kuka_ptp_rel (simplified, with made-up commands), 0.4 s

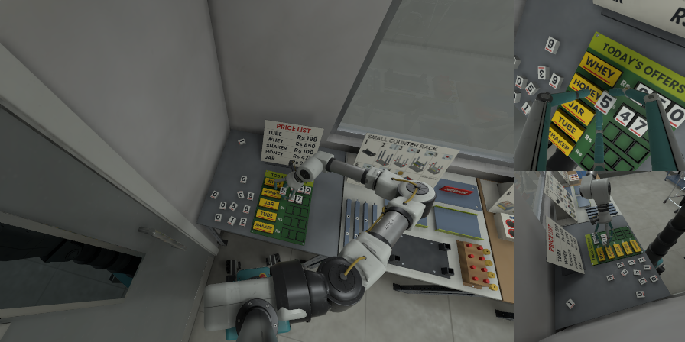R joints 77 62 -104 103 -93 50 -30, 471 -189 67, 12 30 -95, -33 -89 -32, 44, tips 0 -28 200, 25 14 199, -25 14 199. Torso joints 448. Base. Camera 43 -17 1153, 45 -5 -89, -12 -99 0

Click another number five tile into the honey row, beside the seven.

PTP_REL {A1 -2.41, A2 10.62, A3 0.18, A4 1.10, A5 4.32, A6 -0.96, A7 -11.99}
GRIP(29.1)
SET_middle({middle_x 1.2, middle_y -0.3, middle_z 0.6})
